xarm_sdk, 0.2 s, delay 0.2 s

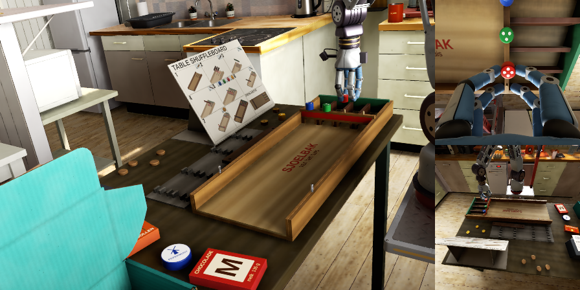R 633 -290 123, 0 0 -100, 1 -100 0, 21, tips 19 -17 147, 18 20 147, -18 13 145, -18 -14 145. Base. Camera 227 961 543, 55 -74 -39, -82 -55 -12
arm.set_servo_cartesian([633.1, -289.8, 123.2, -179.8, 0.2, 0.6])
arm.set_gripper_position(144)
arm.move_thumb(18.8, -17.2, 147.2)
arm.move_index(18.4, 20.2, 147.2)
arm.move_middle(-18.4, 12.7, 145.3)
arm.move_ring(-18.4, -13.5, 145.4)
base.move(0.0, 0.0, 0.0)

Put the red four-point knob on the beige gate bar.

arm.set_servo_cartesian([628.9, -287.7, 106.9, -179.6, 0.4, 0.5])
arm.set_gripper_position(36)
arm.move_thumb(18.8, -7.6, 143.6)
arm.move_index(18.4, 6.7, 143.1)
arm.move_middle(-18.4, 7.3, 143.4)
arm.move_ring(-18.4, -7.1, 142.9)
base.move(0.0, 0.1, 0.0)
